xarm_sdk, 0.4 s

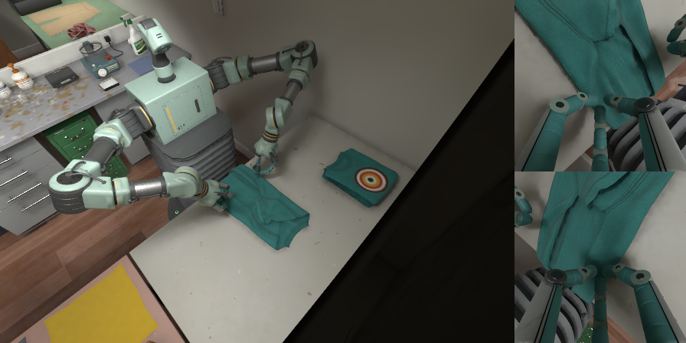R 421 -103 57, 0 44 -90, 0 -90 -44, 10, tips 0 -14 144, 11 6 144, -11 6 144. L 420 84 59, 0 -43 -91, 1 -91 43, 9, tips 0 14 145, 11 -6 144, -10 -6 144. Base. Camera 932 -343 901, -48 39 -78, 68 73 -6
right.set_servo_cartesian([420.9, -103.0, 57.3, -154.2, 0.1, 0.1])
right.set_gripper_position(61)
right.move_thumb(0.0, -13.9, 144.4)
right.move_index(10.7, 6.1, 144.0)
right.move_middle(-11.2, 6.5, 144.0)
left.set_servo_cartesian([420.2, 83.8, 59.4, 154.8, 0.1, 0.4])
left.set_gripper_position(56)
left.move_thumb(0.0, 14.4, 144.5)
left.move_index(10.5, -6.2, 143.5)
left.move_middle(-9.9, -6.0, 143.6)
base.move(0.0, 0.0, 0.0)

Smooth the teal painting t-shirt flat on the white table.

right.set_servo_cartesian([411.5, -84.0, 24.3, -151.7, -0.2, 0.2])
right.set_gripper_position(0)
right.move_thumb(0.0, -7.3, 142.5)
right.move_index(1.6, 1.0, 140.6)
right.move_middle(-2.3, 1.4, 140.5)
left.set_servo_cartesian([410.8, 70.6, 25.7, 152.5, 0.2, 0.3])
left.set_gripper_position(0)
left.move_thumb(0.0, 13.3, 145.4)
left.move_index(9.5, -5.1, 144.7)
left.move_middle(-9.5, -5.3, 144.8)
base.move(-0.1, 0.0, 0.0)
